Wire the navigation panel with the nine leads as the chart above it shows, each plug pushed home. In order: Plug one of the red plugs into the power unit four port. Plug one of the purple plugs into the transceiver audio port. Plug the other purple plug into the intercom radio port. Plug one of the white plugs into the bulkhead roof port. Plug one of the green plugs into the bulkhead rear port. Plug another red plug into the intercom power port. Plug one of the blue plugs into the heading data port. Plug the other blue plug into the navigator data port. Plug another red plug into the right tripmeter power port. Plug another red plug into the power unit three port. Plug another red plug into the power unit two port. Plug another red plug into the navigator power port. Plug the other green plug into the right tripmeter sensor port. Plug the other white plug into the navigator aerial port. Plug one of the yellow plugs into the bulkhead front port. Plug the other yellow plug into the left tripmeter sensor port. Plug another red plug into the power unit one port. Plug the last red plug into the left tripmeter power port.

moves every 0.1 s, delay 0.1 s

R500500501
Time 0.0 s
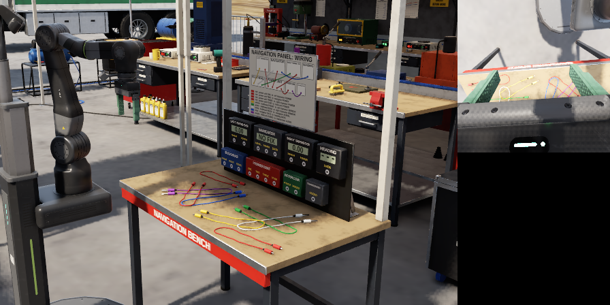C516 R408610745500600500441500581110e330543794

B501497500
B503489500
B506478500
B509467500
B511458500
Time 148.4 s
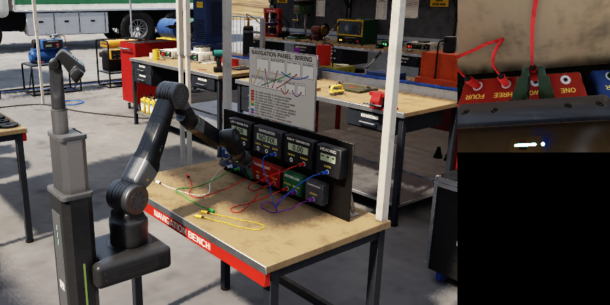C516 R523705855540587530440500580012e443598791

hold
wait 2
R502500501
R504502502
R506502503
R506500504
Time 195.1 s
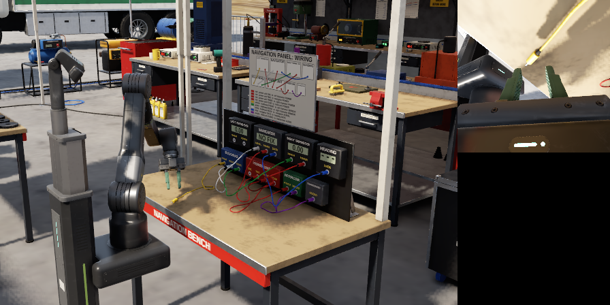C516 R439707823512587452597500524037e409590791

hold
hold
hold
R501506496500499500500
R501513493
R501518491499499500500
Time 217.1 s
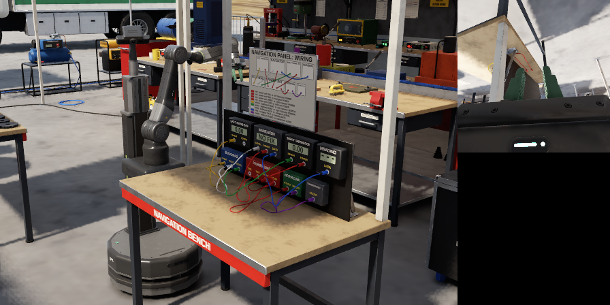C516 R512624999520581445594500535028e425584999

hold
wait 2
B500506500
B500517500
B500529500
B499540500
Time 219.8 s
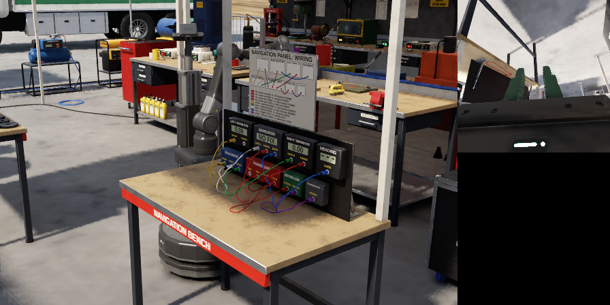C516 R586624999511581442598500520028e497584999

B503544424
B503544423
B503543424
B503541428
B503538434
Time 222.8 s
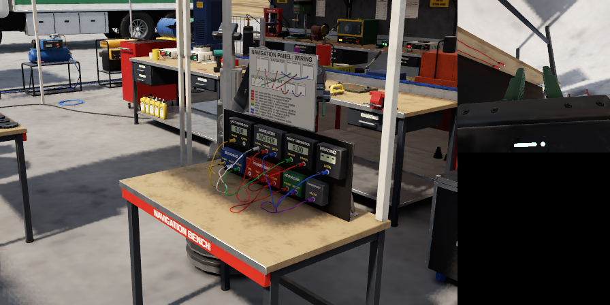C516 R613656949499584446600501499028e540587999

R475524444501492500500
R472525445501493500500
R470524446501493500500
R468524447501493500500
R465523449500493500500
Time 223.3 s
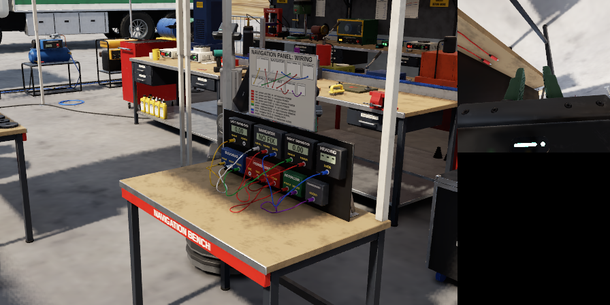C516 R599670919506586449599500512028e540592999

R463523451500494500500
R461523453501494500500
R459523454501494500500
R458522456500494500500
R458523460500494500500
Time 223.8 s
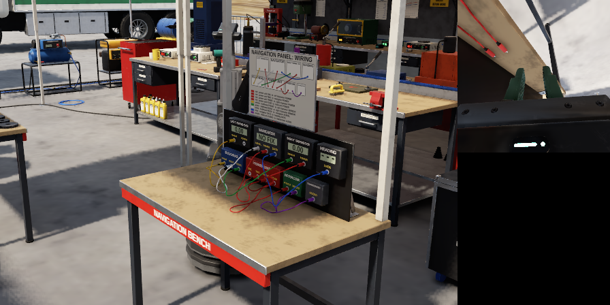C516 R578683893512587452597500523028e537598999

R463527467501495500500
R470531475500497500500
R479535484
R486535491
R491527495500500500500
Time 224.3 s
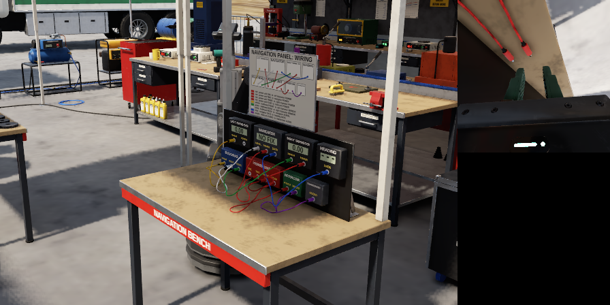C516 R562700878515587453596500530028e532607987

R494517497
R496508499
hold
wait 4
R500498502
hold
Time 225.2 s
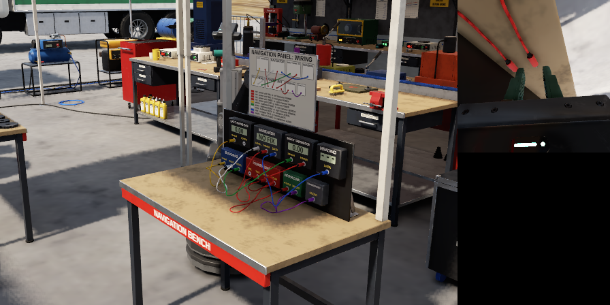C516 R560707877515587453595500530028e532611983

hold
hold
R499505497500498500500
R500511494499495500500
R501517490499493499500
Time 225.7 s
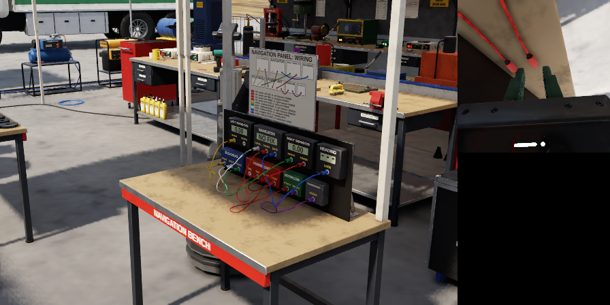C516 R561708876515587453595500532028e532611982

R502518489499492499500
R501517491
R501513494500498500500
R501509496500499500500
R501506498500499500472
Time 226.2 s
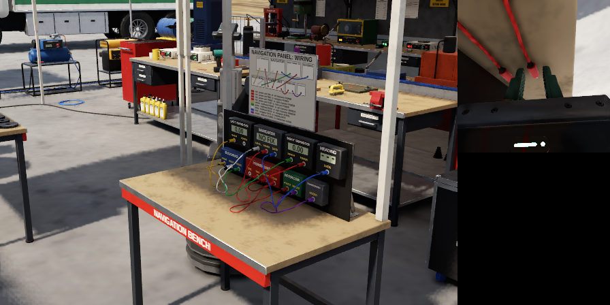C516 R562717871520587454592500540028e533618976

R500502499
hold
R499499501
hold
hold
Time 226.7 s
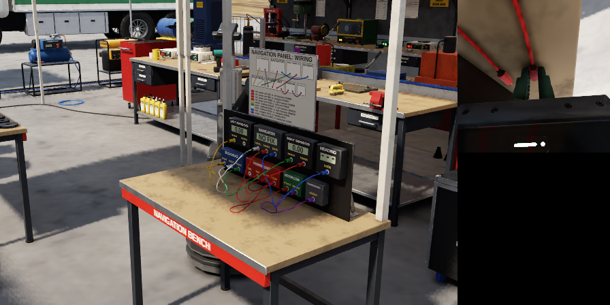C516 R562719870520587455591500541012e533620975

R499498501
R499493502
R498485504
R498471507499500499500
R498458510
R499444512498500499500
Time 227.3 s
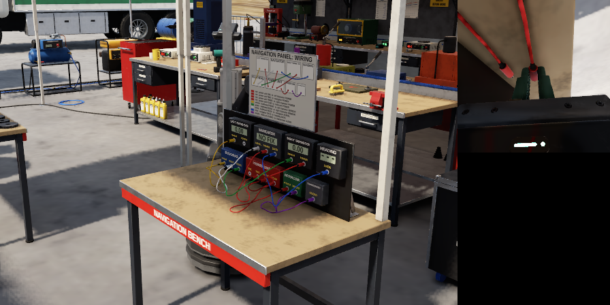C516 R562712872521586454591500541012e532616978

R502436512496500499500
R504431512496500498500
R505428512496500498500
R505426512495500498500
R504427513495500498500
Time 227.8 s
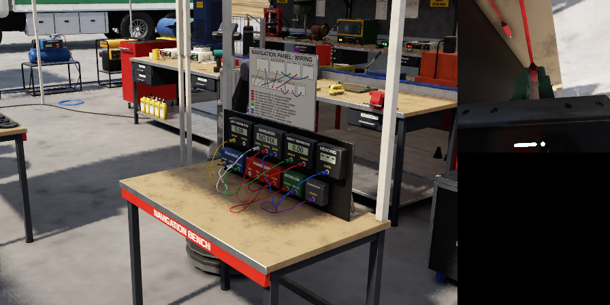C516 R563679878523583449591500541012e527600993

R504427512495500498500
R505427512496500498500
R505427511496500498500
R504426510495500498500
R503426510495500498500
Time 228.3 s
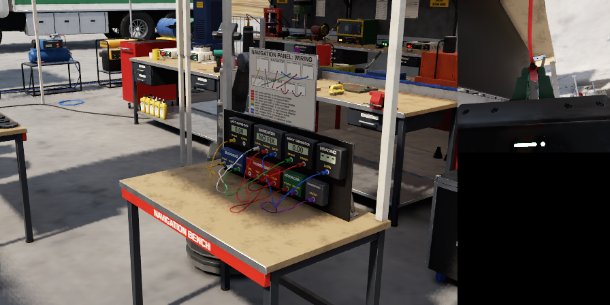C516 R566639884526577442591500541012e523591999

R503426511495500497500
R504427511495499497500
R504426510494499497500
R504426510492500496500
R505427510489500495500
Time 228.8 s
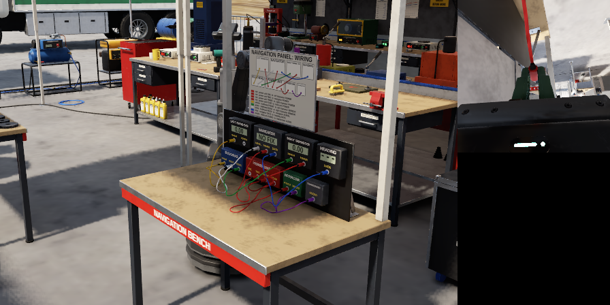C516 R568600889530570435591500541012e523589999

R510433514487499494500
R518443520488497495500
R531462530492494496500
R543481540497492498500
R549493549502490501500
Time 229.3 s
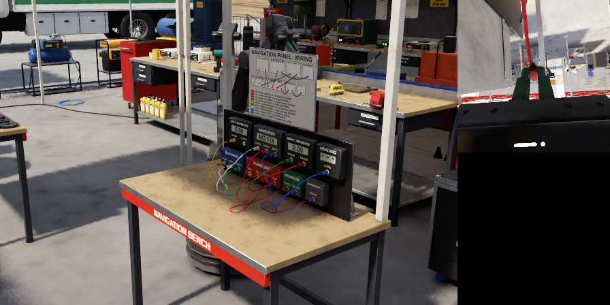C516 R577569898538554425589500545012e526589999

R551499555506489504500
R549500558505488503500
R546500559503488501500
R541499563503488502500
R539501565505488504500
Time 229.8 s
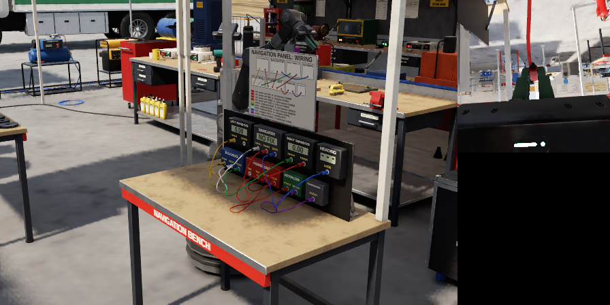C516 R604567927550559437579500562012e531586999

R537501566504488504500
R534500567502488502500
R529499569501488500500
R525499571501488500500
R522499572501487500500
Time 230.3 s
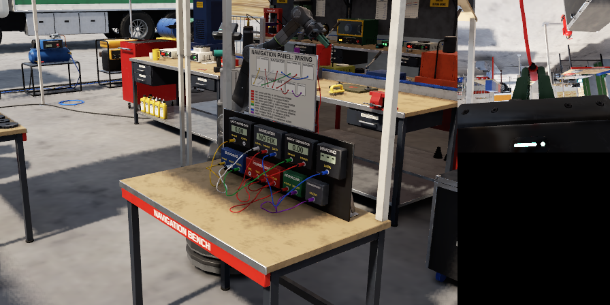C516 R624567962559564451564500577012e531583999

R519500573501487500500
R514500573500487499500
R510499574500487499500
R505499575501486500500
R502500574501486500500
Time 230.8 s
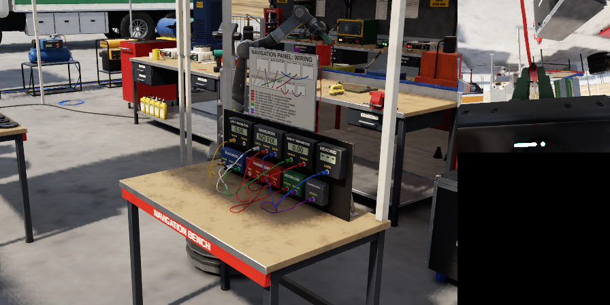C516 R634567999569564466544500590012e521579999

R498500571501487500500
R495500566500488500500
R494500550500490500500
R495499532501493500500
R497499514
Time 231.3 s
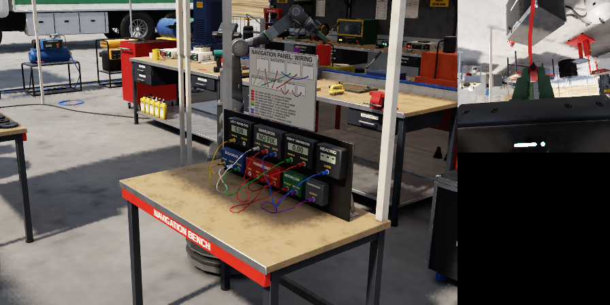C516 R633567999575564481524501597012e511578999

R499500504
hold
hold
hold
hold
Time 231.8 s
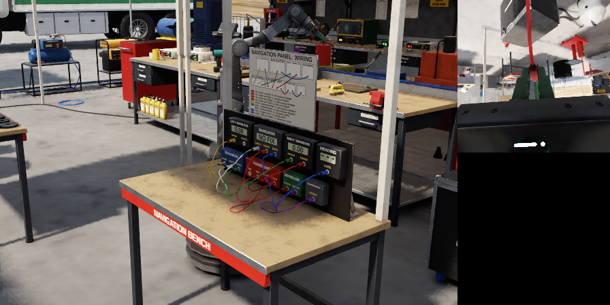C516 R633567999575564484521500598012e511578999

R498500498
R498500497
hold
hold
hold
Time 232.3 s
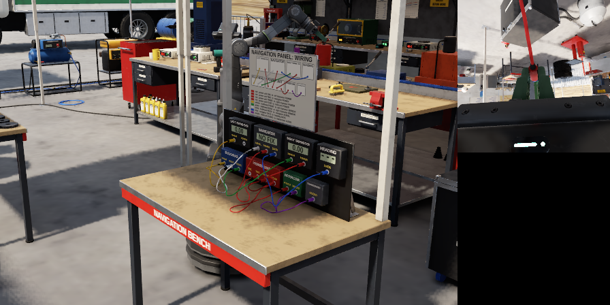C516 R633567999575564484521500598012e510578999

hold
hold
hold
hold
hold
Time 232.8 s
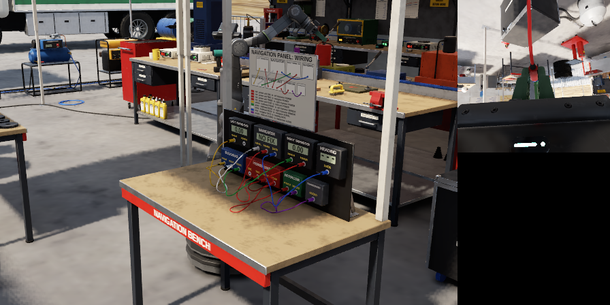C516 R633567999575564484521500598012e510578999

hold
hold
hold
B500499502
B500494510
